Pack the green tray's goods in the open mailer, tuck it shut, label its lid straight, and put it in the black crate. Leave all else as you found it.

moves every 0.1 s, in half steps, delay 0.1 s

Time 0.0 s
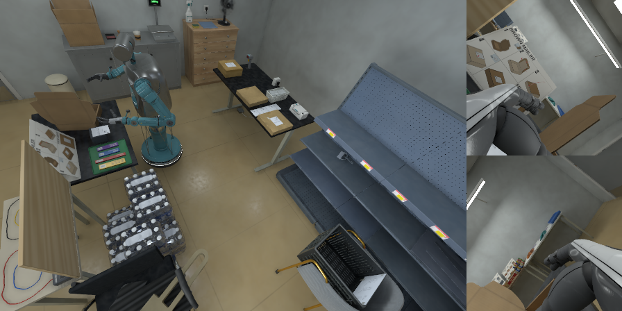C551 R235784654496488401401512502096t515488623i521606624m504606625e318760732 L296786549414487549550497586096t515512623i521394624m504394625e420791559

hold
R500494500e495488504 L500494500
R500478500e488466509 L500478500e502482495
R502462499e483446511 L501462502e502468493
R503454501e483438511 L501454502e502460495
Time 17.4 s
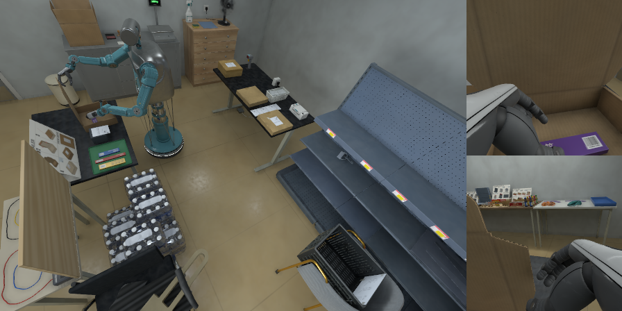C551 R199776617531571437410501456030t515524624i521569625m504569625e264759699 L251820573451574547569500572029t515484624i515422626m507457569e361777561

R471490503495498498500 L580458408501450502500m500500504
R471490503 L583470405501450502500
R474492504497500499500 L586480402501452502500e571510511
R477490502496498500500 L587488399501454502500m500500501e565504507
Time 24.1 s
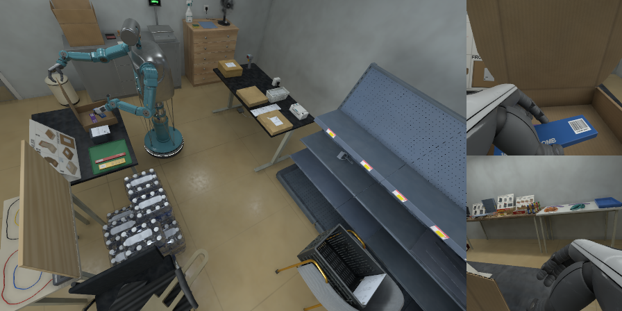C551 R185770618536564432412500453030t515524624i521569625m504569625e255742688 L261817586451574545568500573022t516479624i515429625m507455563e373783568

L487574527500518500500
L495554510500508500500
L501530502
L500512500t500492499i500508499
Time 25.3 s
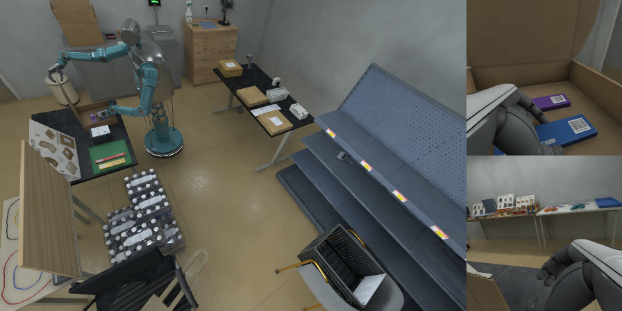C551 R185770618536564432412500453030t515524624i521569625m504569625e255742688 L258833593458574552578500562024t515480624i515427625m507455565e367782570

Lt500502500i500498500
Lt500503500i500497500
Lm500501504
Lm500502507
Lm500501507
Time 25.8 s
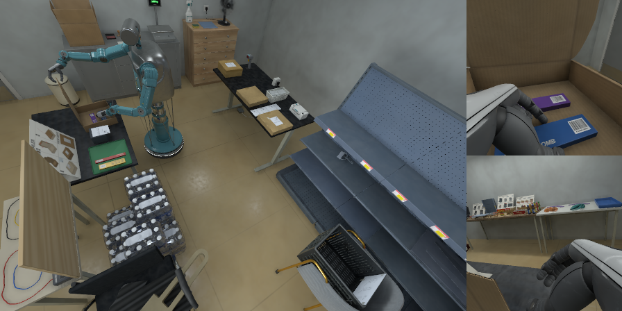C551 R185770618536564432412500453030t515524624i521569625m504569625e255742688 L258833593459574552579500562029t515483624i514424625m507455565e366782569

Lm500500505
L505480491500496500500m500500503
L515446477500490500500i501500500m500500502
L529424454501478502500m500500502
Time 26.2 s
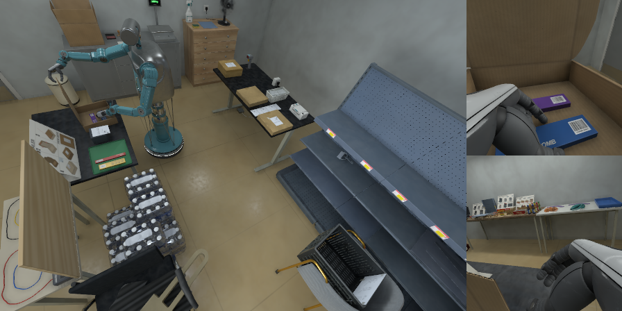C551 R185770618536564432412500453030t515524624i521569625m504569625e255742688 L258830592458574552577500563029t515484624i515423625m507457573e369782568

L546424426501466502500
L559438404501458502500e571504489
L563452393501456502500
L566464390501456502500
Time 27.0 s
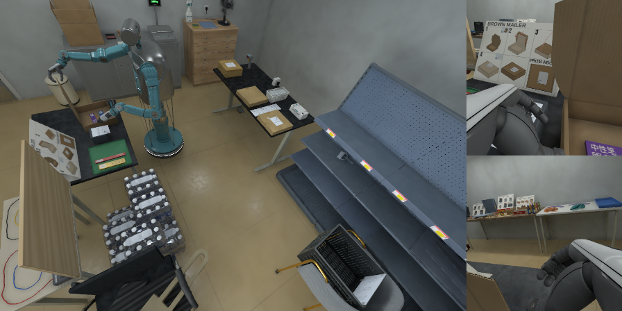C551 R185770618536564432412500453030t515524624i521569625m504569625e255742688 L282810551435573522533500595029t515484624i515423625m507456574e396782565

L569502385498458501500e539494502
L569508387500458500500e530494505
L569514387500458500500e522496506
L568520388500458500500e512500508
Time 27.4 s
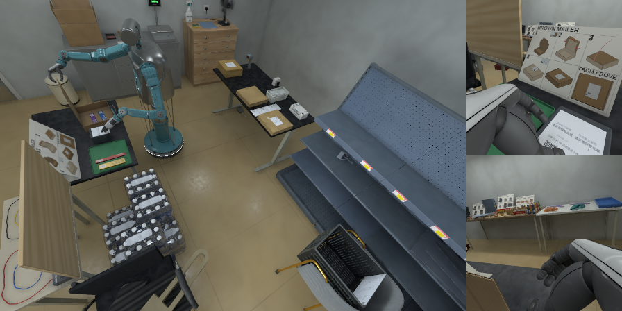C551 R185770618536564432412500453030t515524624i521569625m504569625e255742688 L297810526431572502503500600029t515484624i515423625m507456574e403780565

L566528390499458503500e502504510
L563536392499458503500e490506508
L563542392500458500500e481508505
L562536394500458500500e473506498
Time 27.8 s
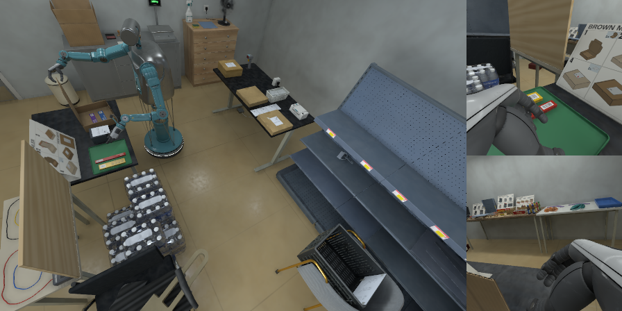C551 R185770618536564432412500453030t515524624i521569625m504569625e255742688 L309815504431571484477500597029t515484624i515423625m507456574e403781566

L559526399500460500500e470504490
L545514422500470500500e474500489
L521506462500484500500
hold
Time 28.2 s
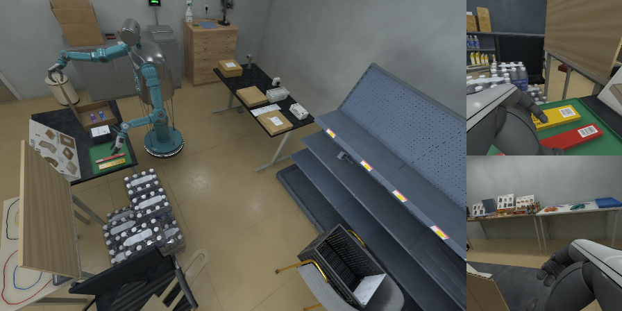C551 R185770618536564432412500453030t515524624i521569625m504569625e255742688 L322821482438571466451499587029t515484624i515423625m507456574e398781564

hold
hold
L481528490
L467554483
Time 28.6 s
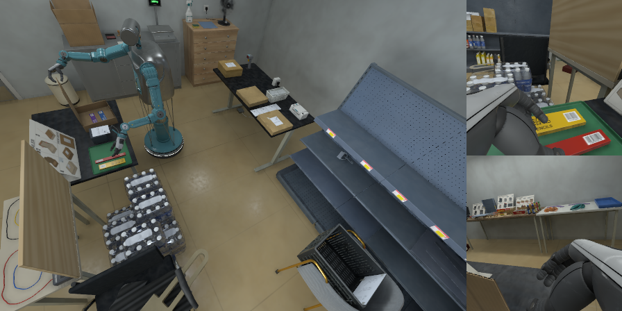C551 R185770618536564432412500453030t515524624i521569625m504569625e255742688 L322821482439571465450500587029t515484624i515423625m507456574e397781565

L471552486
L485534495
L497524499
L501520502
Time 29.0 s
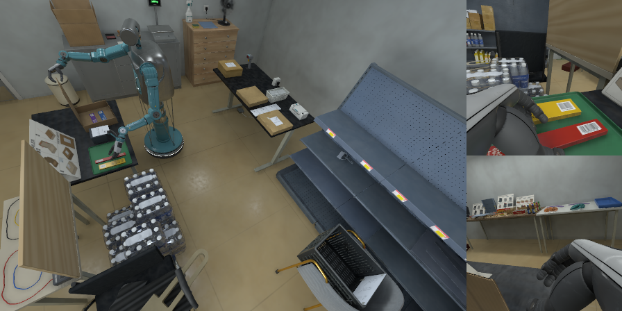C551 R185770618536564432412500453030t515524624i521569625m504569625e255742688 L317831479439571465450500587029t515484624i515423625m507456574e388782564

L501514502
L500506500
hold
hold
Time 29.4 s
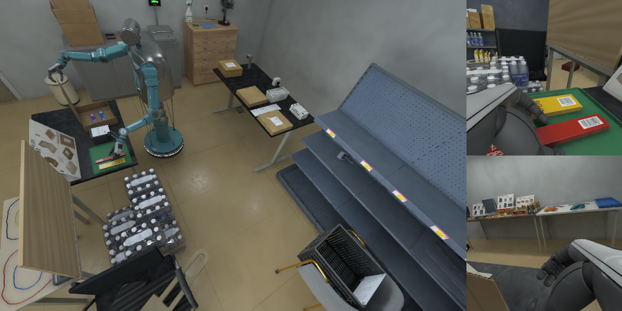C551 R185770618536564432412500453030t515524624i521569625m504569625e255742688 L317834480439571465450500587029t516484624i516424625m507456574e387783565

Lt499497500i499503500
Lt499491500i499508500
Lt499488500i499512500
Lt499489500i500512500
Lt500497499i501504499
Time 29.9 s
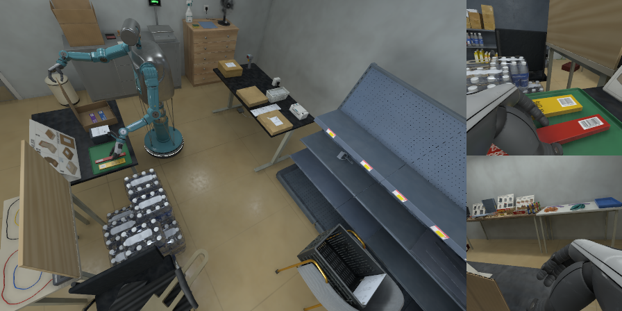C551 R185770618536564432412500453030t515524624i521569625m504569625e255742688 L317833479439571465450500587016t515475625i515432626m507456574e387783565

Lt500494498i501507498m500500497
Lt500492497i501509497
Lt500492498m500500497
Lm500500497
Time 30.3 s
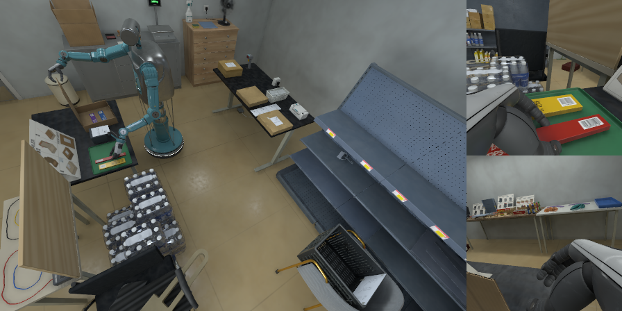C551 R185770618536564432412500453030t515524624i521569625m504569625e255742688 L317834479439571465450500587013t516473624i515434625m507456572e387783565

Lm500500497
Lm500500497
L499496503
L492468514500506500500m500500497
L483436528500514500500t500494499i501506499m500500497e540494493
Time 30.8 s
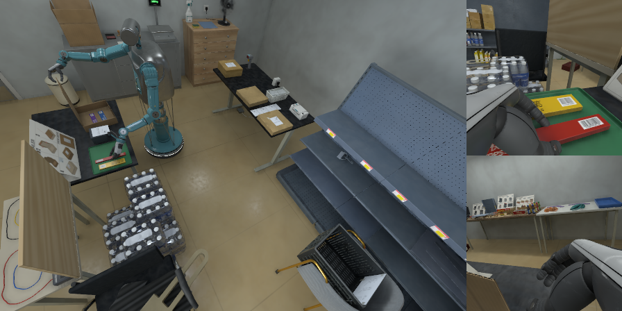C551 R185770618536564432412500453030t515524624i521569625m504569625e255742688 L317833480439571465450500587013t515473624i515434625m507456568e387783565

L469422553500524500500t500496500i501504500m500500497e550490491
L455426578499534498500i501505499m500499498e548490492
L447436594499540498500t501494499e539490495
L441448602500542500500t501493498i501507498e528492493
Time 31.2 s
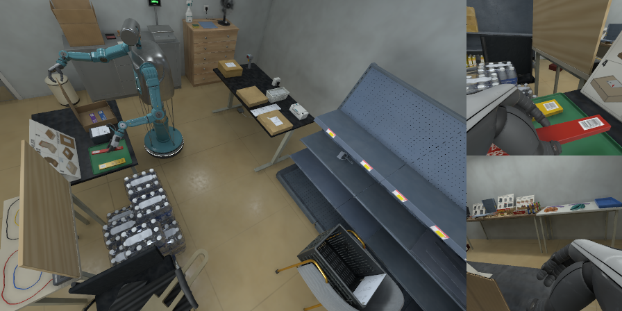C551 R185770618536564432412500453030t515524624i521569625m504569625e255742688 L311819491434571475464501593014t515473624i515434626m507456565e396781564

L438458606500542500500t501492498i501507498m500500499e514494492
L435470607499542498500t501492498i501508498e503496492
L430476607499542498500e490498491
L428480608500540500500e478500494
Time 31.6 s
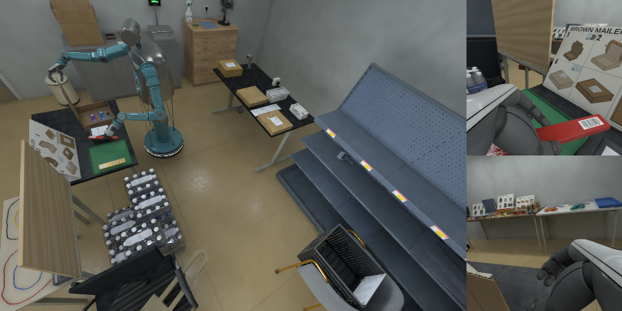C551 R185770618536564432412500453030t515524624i521569625m504569625e255742688 L298810514431572495494501600013t515473624i515434625m507455563e400780563

L428488608502538499500e468504495
L425492605502538499500e458506497
L420496602500538500500e448506499
L417498599500536500500e438504501
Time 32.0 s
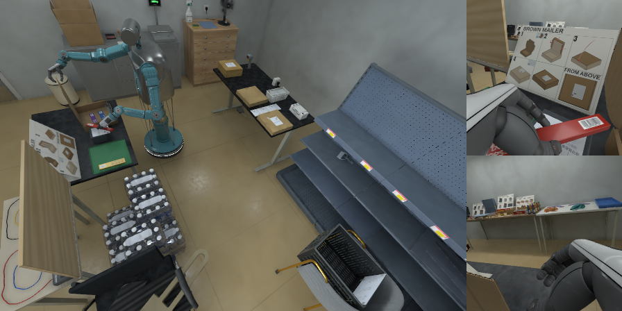C551 R185770618536564432412500453030t515524624i521569625m504569625e255742688 L280807540433573516525501597013t515473624i515435625m507455563e390781562

L417502599500536500500e431502504
L414506598500536500500e425500506
L412510594499536498500e419496508
L412516593501536497500e415490508
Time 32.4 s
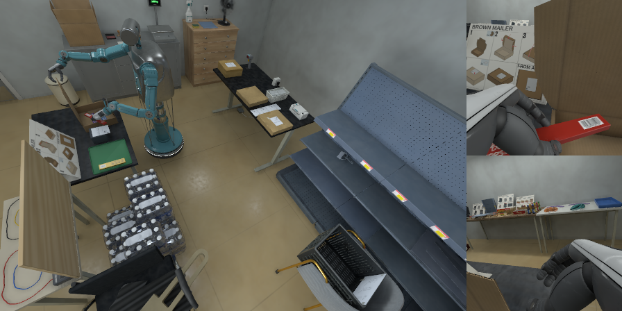C551 R185770618536564432412500453030t515524624i521569625m504569625e255742688 L265808559439573531546501589013t516473624i515435625m507455563e379782563

L412528588502538499500e412480505
L417544580500540500500
L441566553499536498500
L469584525501528497500
